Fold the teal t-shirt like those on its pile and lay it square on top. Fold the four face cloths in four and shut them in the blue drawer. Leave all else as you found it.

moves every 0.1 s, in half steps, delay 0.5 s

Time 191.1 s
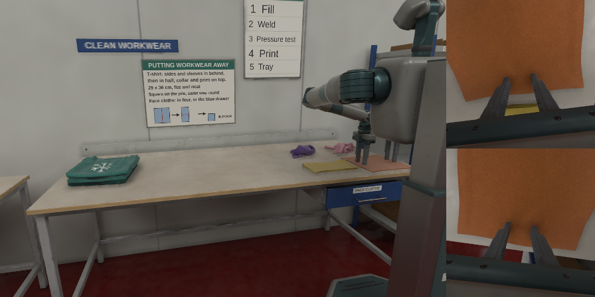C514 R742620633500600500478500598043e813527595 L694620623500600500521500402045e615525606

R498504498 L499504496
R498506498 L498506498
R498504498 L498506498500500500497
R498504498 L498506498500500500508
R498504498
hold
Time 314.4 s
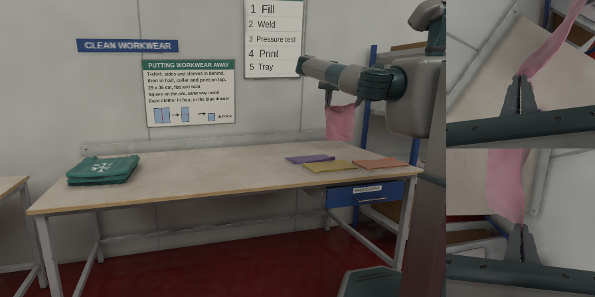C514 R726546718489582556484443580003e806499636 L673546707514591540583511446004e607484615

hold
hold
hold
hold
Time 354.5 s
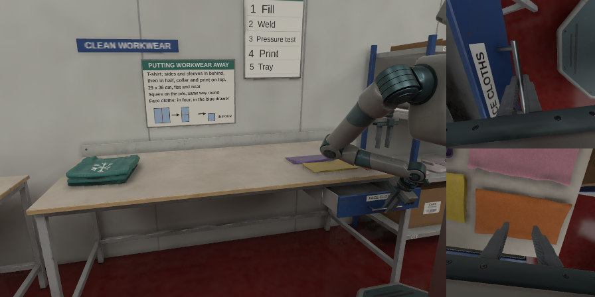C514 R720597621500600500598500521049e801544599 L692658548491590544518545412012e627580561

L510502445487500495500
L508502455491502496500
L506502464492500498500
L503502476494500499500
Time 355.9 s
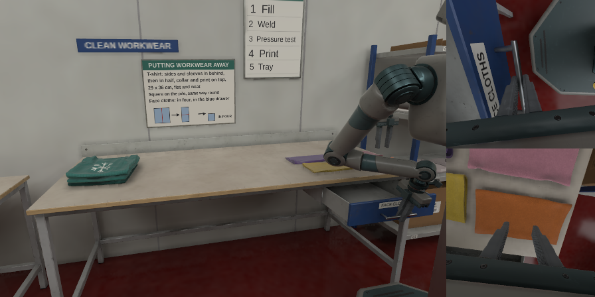C514 R720597621500600500598500521049e801544599 L695658529494595530519530407011e630586556

L503504478
L503504478494500499500
L503504478
L503504478494500499500
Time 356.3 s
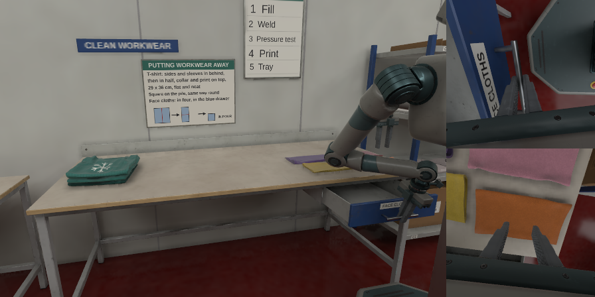C514 R720597621500600500598500521049e801543599 L696658527494596528520529406011e630587555

L503504478
L503504478494500499500
L503504478
L503504478494500499500
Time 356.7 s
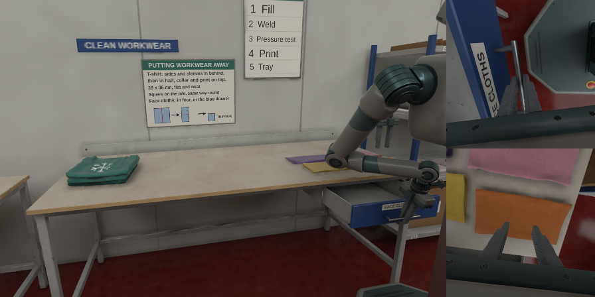C514 R720597621500600500598500521049e801544599 L696658524494596526520527406012e631588553

L503504478
L503504478495500497500
L503504478e500500500
L503504478494500499500
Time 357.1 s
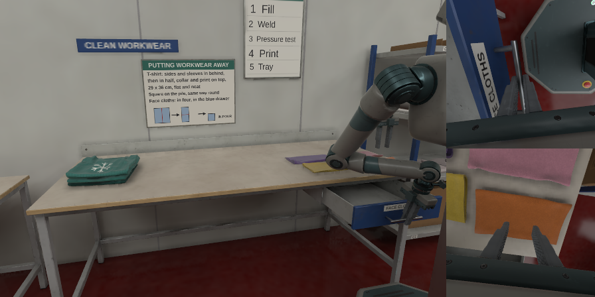C514 R720597621500600500598500521049e801544599 L697658522495597524520525405012e631589552

L503504478
L503504478494500499500
L503504478
L503504478
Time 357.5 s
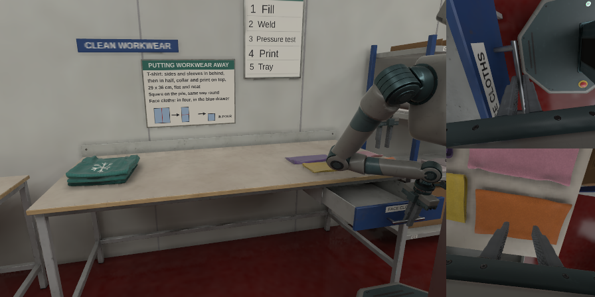C514 R720597621500600500598500521049e801544599 L698658519495597523520523405012e631590551

L503506478496500499500
L503506478494500499500
L503506478
L503506478494500499500
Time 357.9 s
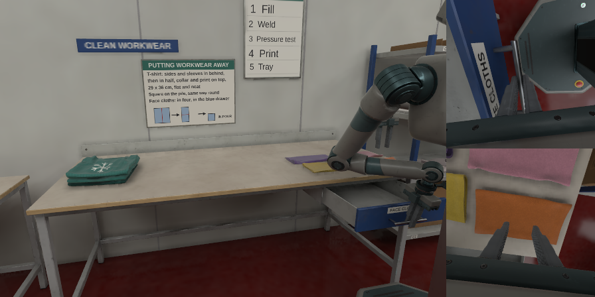C514 R720597621500600500598500521049e801544599 L698658516496598521520521404012e632590551

L503506478
L503506478496500499500
L503504478496500499500
L503504478
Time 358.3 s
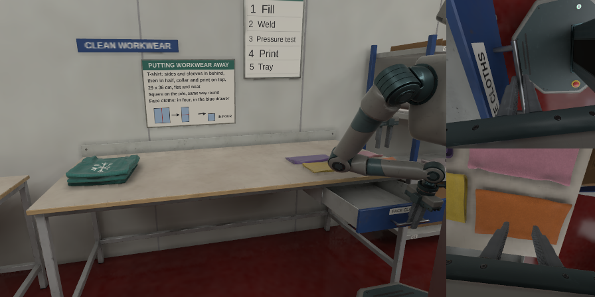C514 R720597621500600500598500521049e801543599 L699658514496598519520519404012e633591550

L503504478496500499500
L503504478
L503504478495500497500
L503504478
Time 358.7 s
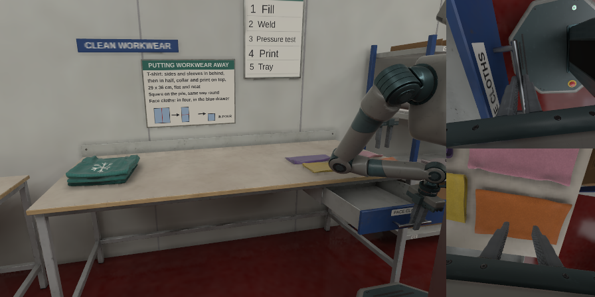C514 R720597621500600500598500521049e801544599 L699658511496598517520518404012e633593548

L502504480
L502504480496500499500
L503504478
L503504478496500499500
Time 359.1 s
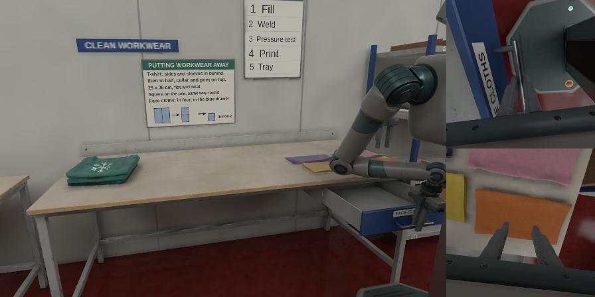C514 R720597621500600500598500521049e801544599 L700658508496599516520516403012e634594547

L503504478496500499500
L503504478
L503504478496500499500
L503504478496500499500
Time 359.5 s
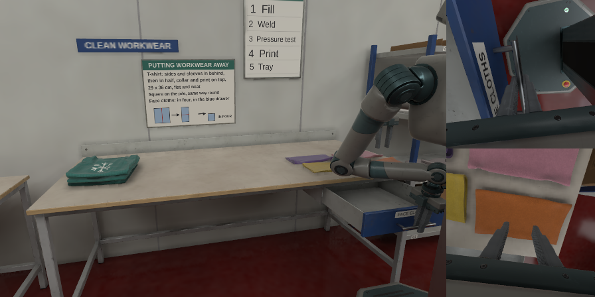C514 R720597621500600500598500521049e801543599 L700658506497599514520515403012e634595546

L503504478
L503504478496500499500e502502498
L503504478496500499500
L503504478
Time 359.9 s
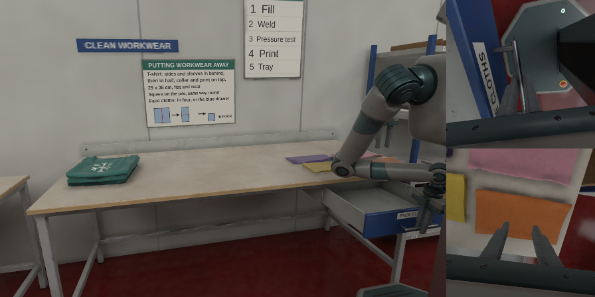C514 R720597621500600500598500521049e801543599 L701658503497599513520513403012e635596544

L502504480496500499500
L502504480496500499500
L503504478494500499500
L503504478
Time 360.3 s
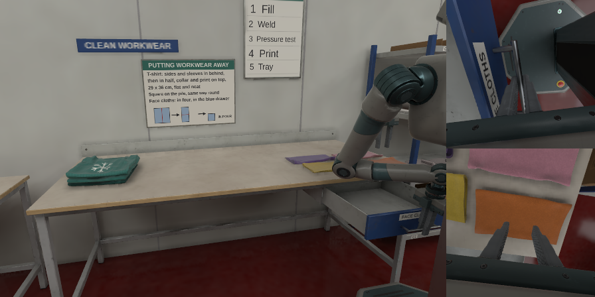C514 R720597621500600500598500521049e801543599 L701658501498599512520512403012e636596543

L503504478
L503504478496500499500
L503504478
L503504478
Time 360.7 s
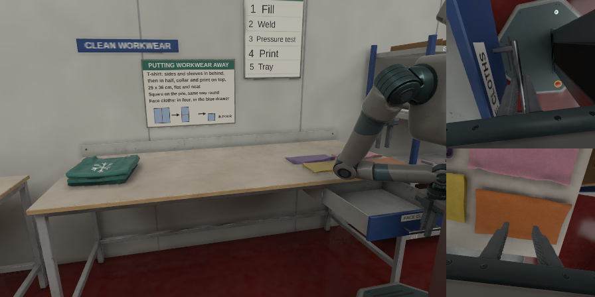C514 R720597621500600500598500521049e801544599 L702658498498599510520511403012e636597542

L502504480496500499500
L503504478
L503504478496500499500
L503504478
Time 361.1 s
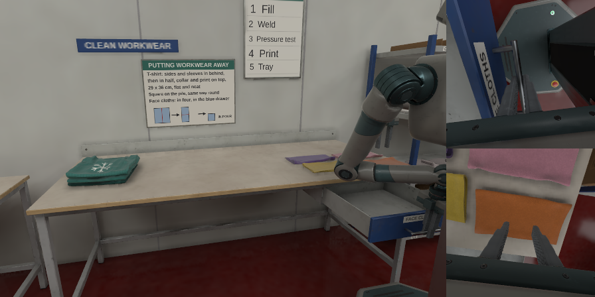C514 R720597621500600500598500521049e801544599 L702658496498600509520509402012e637598540

hold
hold
hold
L498500498500500500500
